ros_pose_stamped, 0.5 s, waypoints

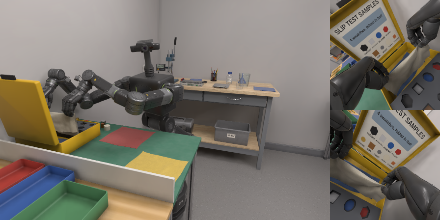R 643 -252 956, 7 3 -100, 93 35 8, 0, tips 16 45 122, 20 59 125, 4 58 125, -12 53 121, -28 55 109. L 586 -95 959, 7 -14 -99, -100 -6 -6, 0, tips 16 -45 122, 21 -58 125, 4 -57 123, -12 -54 122, -27 -56 109. Base. Camera 1084 974 1307, -74 -61 -29, -64 77 2
right_pose: {position: {x: 0.6434, y: -0.2523, z: 0.9564}, orientation: {x: 0.567, y: 0.823, z: 0.034, w: 0.019}}
right_gripper: {position: 0.0000}
right_thumb: {thumb_x: 0.0159, thumb_y: 0.0446, thumb_z: 0.1219}
right_index: {index_x: 0.0203, index_y: 0.0591, index_z: 0.1251}
right_middle: {middle_x: 0.0035, middle_y: 0.0577, middle_z: 0.1254}
right_ring: {ring_x: -0.0123, ring_y: 0.0527, ring_z: 0.1211}
right_little: {little_x: -0.0280, little_y: 0.0549, little_z: 0.1090}
left_pose: {position: {x: 0.5858, y: -0.0952, z: 0.9587}, orientation: {x: 0.723, y: -0.686, z: 0.073, w: 0.024}}
left_gripper: {position: 0.0000}
left_thumb: {thumb_x: 0.0159, thumb_y: -0.0454, thumb_z: 0.1219}
left_index: {index_x: 0.0214, index_y: -0.0580, index_z: 0.1252}
left_middle: {middle_x: 0.0038, middle_y: -0.0573, middle_z: 0.1233}
left_ring: {ring_x: -0.0125, ring_y: -0.0542, ring_z: 0.1217}
left_little: {little_x: -0.0275, little_y: -0.0564, little_z: 0.1089}
base: {forward: 0.0000, left: 0.0000, turn_left: 0.000}

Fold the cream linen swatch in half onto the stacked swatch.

right_pose: {position: {x: 0.6438, y: -0.2526, z: 0.9338}, orientation: {x: 0.563, y: 0.825, z: 0.030, w: 0.017}}
right_thumb: {thumb_x: 0.0173, thumb_y: 0.0567, thumb_z: 0.1169}
right_index: {index_x: 0.0204, index_y: 0.0491, index_z: 0.1220}
right_middle: {middle_x: 0.0044, middle_y: 0.0528, middle_z: 0.1229}
right_ring: {ring_x: -0.0123, ring_y: 0.0531, ring_z: 0.1216}
right_little: {little_x: -0.0278, little_y: 0.0563, little_z: 0.1091}
left_pose: {position: {x: 0.5851, y: -0.0948, z: 0.9356}, orientation: {x: 0.725, y: -0.685, z: 0.072, w: 0.023}}
left_thumb: {thumb_x: 0.0174, thumb_y: -0.0571, thumb_z: 0.1168}
left_index: {index_x: 0.0202, index_y: -0.0474, index_z: 0.1213}
left_middle: {middle_x: 0.0040, middle_y: -0.0574, middle_z: 0.1236}
left_little: {little_x: -0.0279, little_y: -0.0580, little_z: 0.1089}
base: {forward: 0.0002, left: 0.0001, turn_left: 0.001}
